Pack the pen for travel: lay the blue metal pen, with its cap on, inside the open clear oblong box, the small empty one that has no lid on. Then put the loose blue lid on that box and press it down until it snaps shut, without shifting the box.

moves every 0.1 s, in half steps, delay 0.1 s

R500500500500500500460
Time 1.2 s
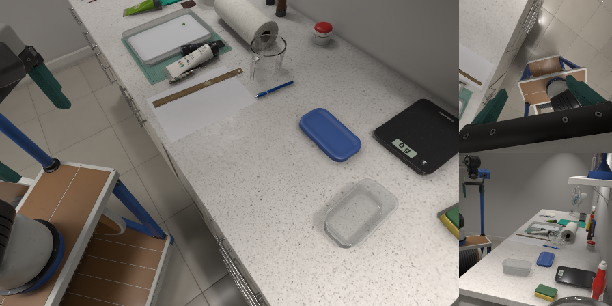C556 R433568305500600500480500402110

R511506512500498500460
R528516533500494500460
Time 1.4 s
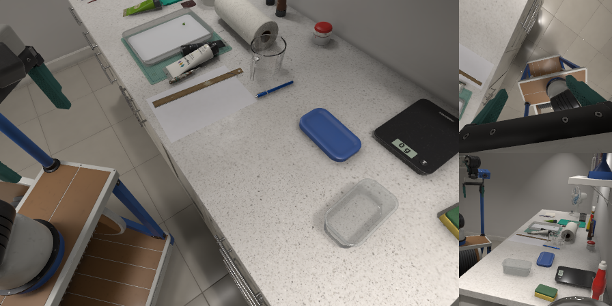C556 R433568306500600500480500402110

R548524554500490500460
R561532567500488500486
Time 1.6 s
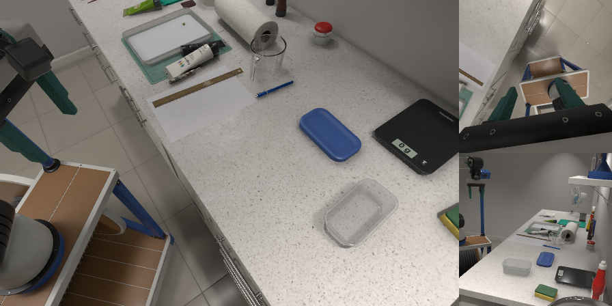C556 R437570310500600500483500401062

R567536574500488500500
R569536577500486500500
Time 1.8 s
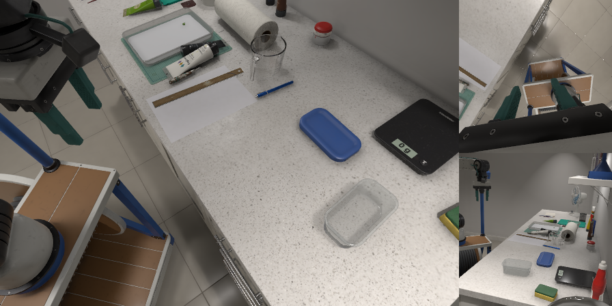C556 R444574318500600500488500401058

R569536577502486499500
R568536575502486499500
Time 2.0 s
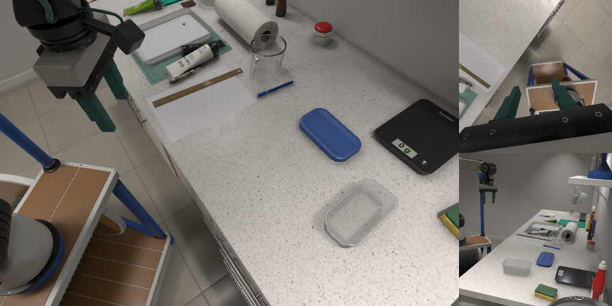C556 R452578326500600499493499400058

R568536575502486499500
R569536577502486499500
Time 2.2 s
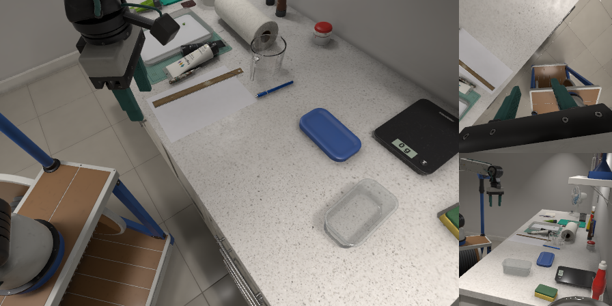C556 R459582335500600499499499400058

R569536577502486499500
R569536577502486499500
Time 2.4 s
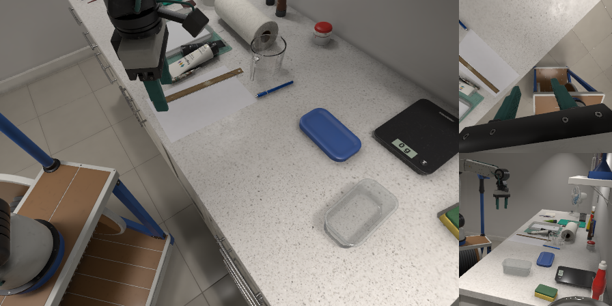C556 R467586343500600500504500400058

R569536577502486499500
R570536574502488499500
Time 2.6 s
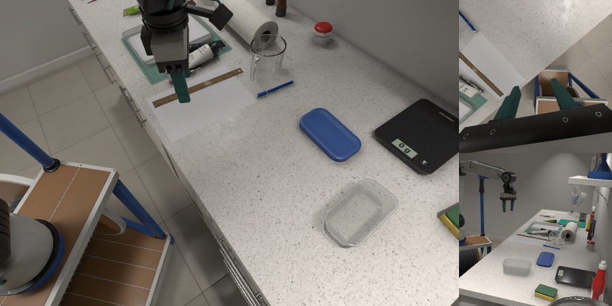C556 R475590352499600500509500400058

R570536576500488500500
R569536577499486498500
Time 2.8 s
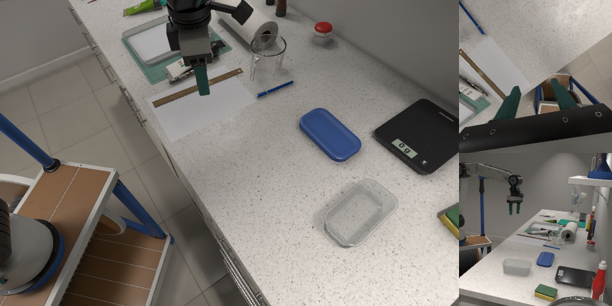C556 R483594360499600500514500401058

R568538575501486497500
R568536575502486499500
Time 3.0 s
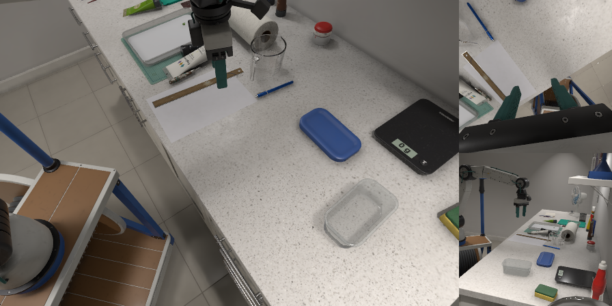C556 R490598369500600499520499402058

R570536576502486499500
R570536576502486499500
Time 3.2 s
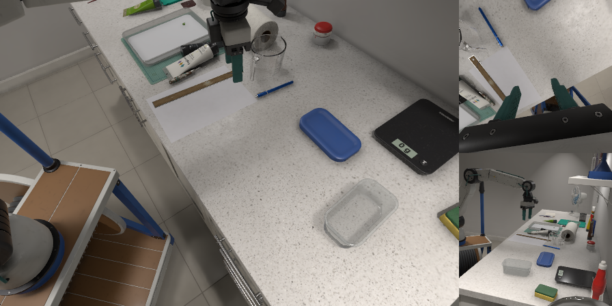C556 R498602377500600500525500403058

R568536575502486499500
R567538574500486500500
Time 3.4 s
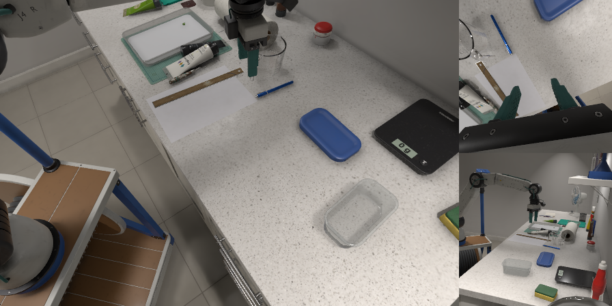C556 R506606385499600500530500405058

R567542574500488500500
R567548574502488499500
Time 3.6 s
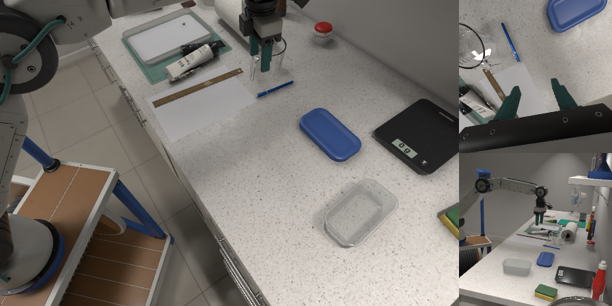C556 R513611394499600499535500406058

R563554571501488497500
R559560567501488497500
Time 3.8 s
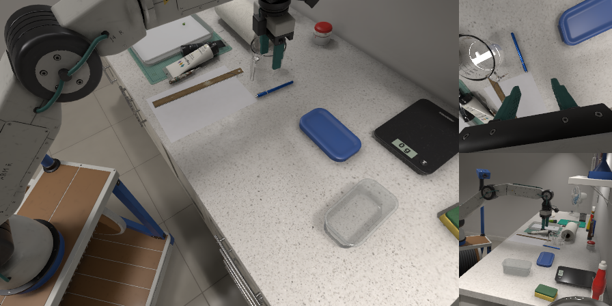C556 R521616402499600500539500408058

R544560547502490499500
R524554526
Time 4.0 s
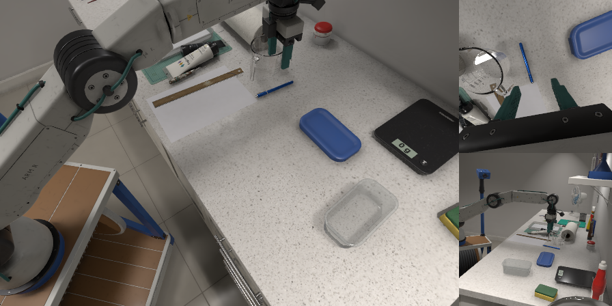C556 R527623408500600500543500410058

R510532511
hold
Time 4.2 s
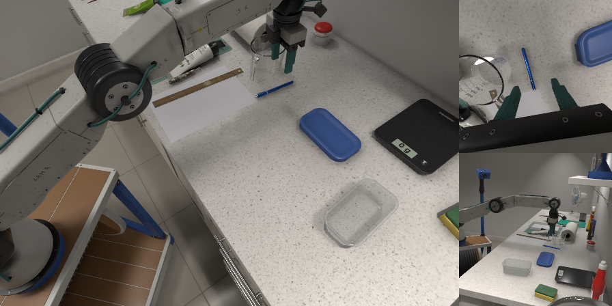C556 R529628410500600500544500410058

hold
hold
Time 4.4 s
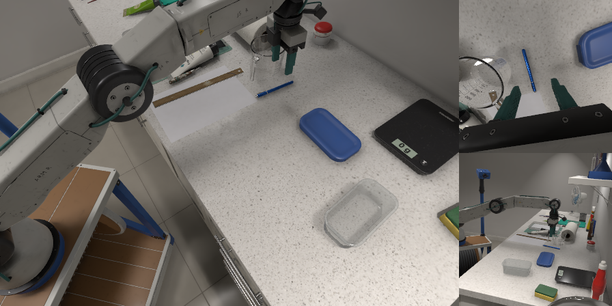C556 R529629410500600500544500410058

R500500500
R500506500
R497528499
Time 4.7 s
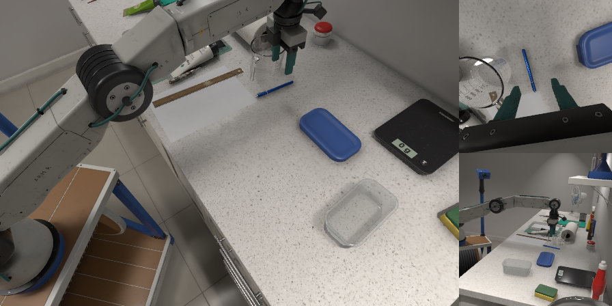C556 R529629410500600500544500410058

R496552497500498500500
R496576497
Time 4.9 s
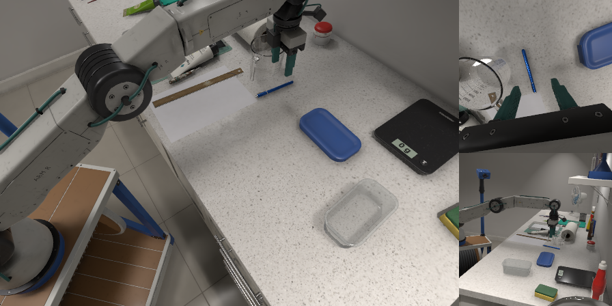C556 R529632410500600500544500410058

R497586499
R498574501
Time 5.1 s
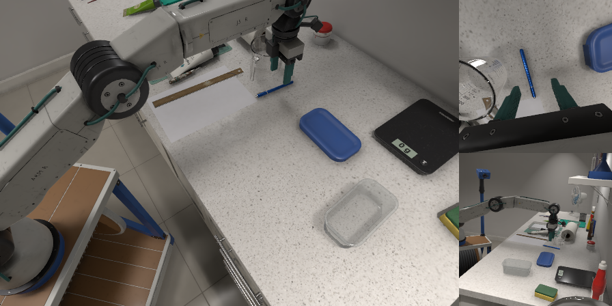C556 R528640410500600500545500411058

R500554500
R500538500
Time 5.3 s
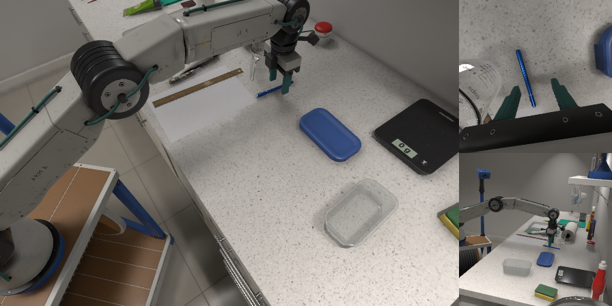C556 R528649410500600500545500411058

R499526498
R500510500
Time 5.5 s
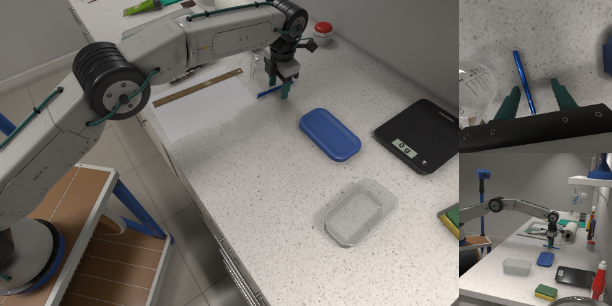C556 R528653410500600500545500411058

hold
R500500500500500500460
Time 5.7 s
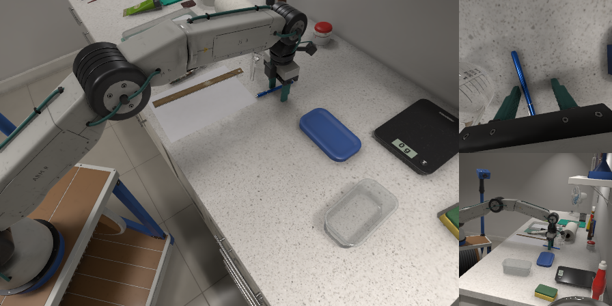C556 R528655410500600500545500411058

R500500500500500500460
R500500500500500500460
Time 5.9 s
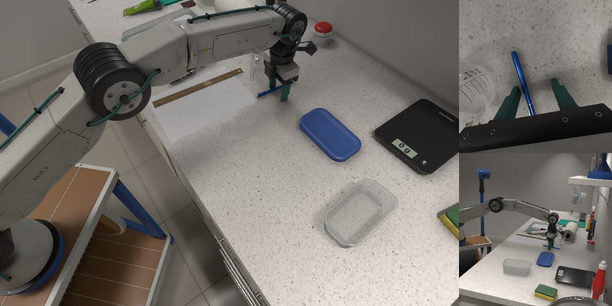C556 R528655410500600500545500411058

R498500501500500500460
R499500498500500500478
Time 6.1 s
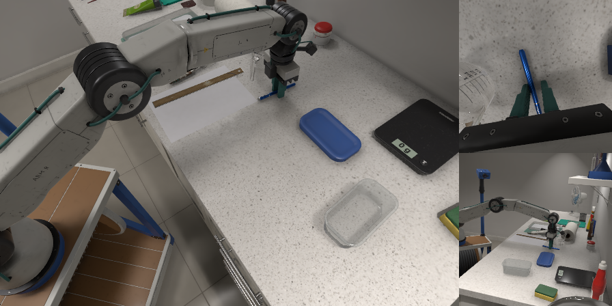C556 R528655410500600500545500411018

hold
R500498500
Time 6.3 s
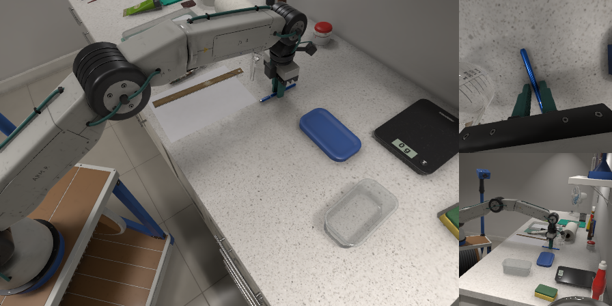C556 R528655410500600500545500411018

hold
hold
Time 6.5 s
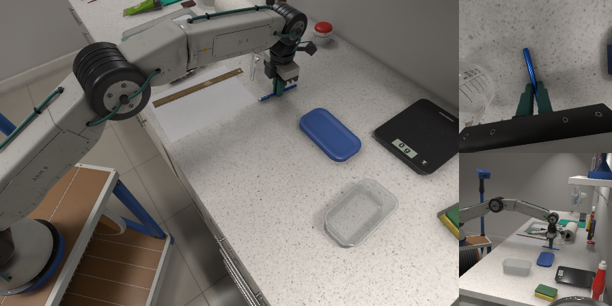C556 R528655410500600500545500411009

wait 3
R500474500
R501444497
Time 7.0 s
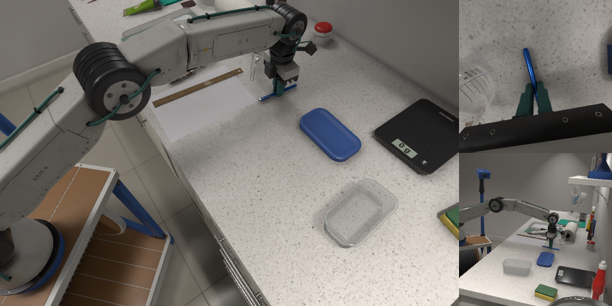C556 R528655410500600500545500411009

R503418489
R508412476
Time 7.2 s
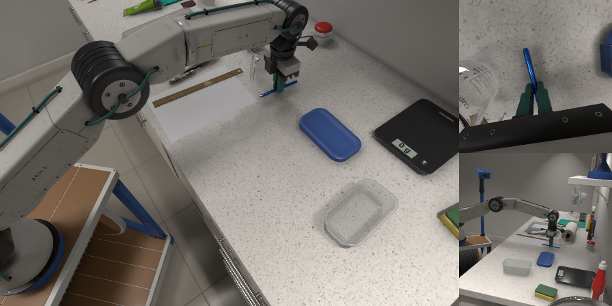C556 R528649410500600501545500411009

R515424450498498501500
R524448425498494501500
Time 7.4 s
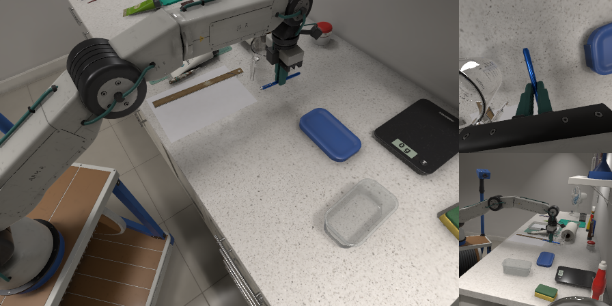C556 R529639408500600501545500411009

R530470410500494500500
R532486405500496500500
